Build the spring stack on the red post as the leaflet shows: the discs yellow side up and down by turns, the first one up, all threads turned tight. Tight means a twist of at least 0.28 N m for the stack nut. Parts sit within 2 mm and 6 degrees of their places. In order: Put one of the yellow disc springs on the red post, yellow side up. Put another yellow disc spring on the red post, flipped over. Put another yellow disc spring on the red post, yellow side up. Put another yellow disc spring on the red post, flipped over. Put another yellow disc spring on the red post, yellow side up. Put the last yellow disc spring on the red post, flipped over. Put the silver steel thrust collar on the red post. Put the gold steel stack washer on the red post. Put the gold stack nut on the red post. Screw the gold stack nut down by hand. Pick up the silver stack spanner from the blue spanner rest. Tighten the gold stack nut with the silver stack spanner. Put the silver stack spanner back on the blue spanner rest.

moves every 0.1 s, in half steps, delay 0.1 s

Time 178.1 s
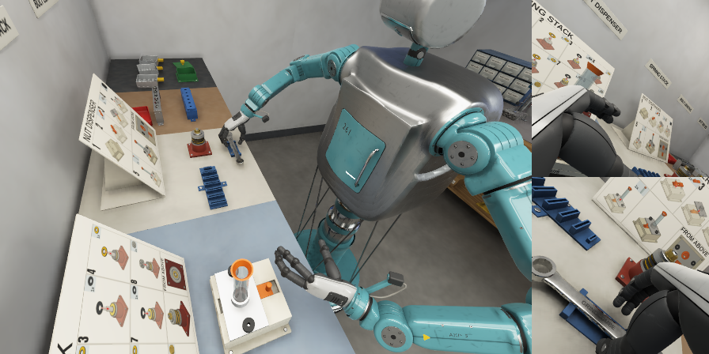C544 R480650456497600498407497465045t515517624i521577625m504577626e550589521 L533621317462506592591521536096t515512623i521394624m504394625e635592277

R494418515495500511500e522464520
R490416524494500517500e552508513
R487416536492500523500
R486412542492500525500
R486412542492502525500
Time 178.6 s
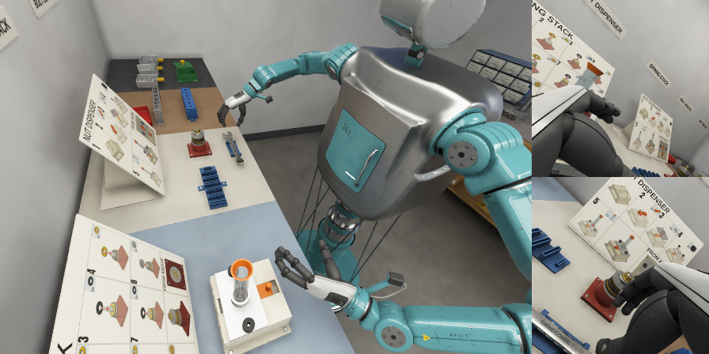C544 R477628462483598493408482465045t515517624i521577625m504577626e558584525 L533621317462506592591521536096t515512623i521394624m504394625e635592277

R486414538492502525500
R488426532495500521500
R490446524496500516500
R492466515498500510500
R496484507
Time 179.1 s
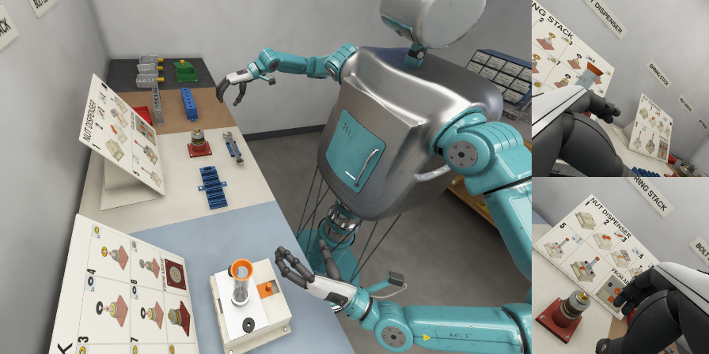C544 R473610470466593487413464467045t515517624i521577625m504577626e568589525 L533621317462506592591521536096t515512623i521394624m504394625e635592277

R500496502500500502500
hold
hold
hold
hold
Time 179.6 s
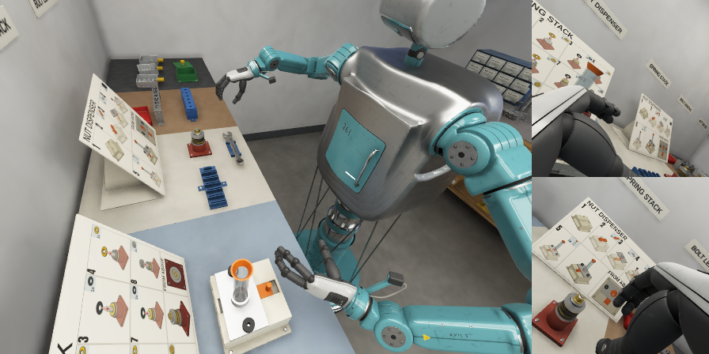C544 R473609471465593487413463467045t515517624i521577625m504577626e569589525 L533621317462506592591521536096t515512623i521394624m504394625e635592277

hold
hold
hold
hold
hold
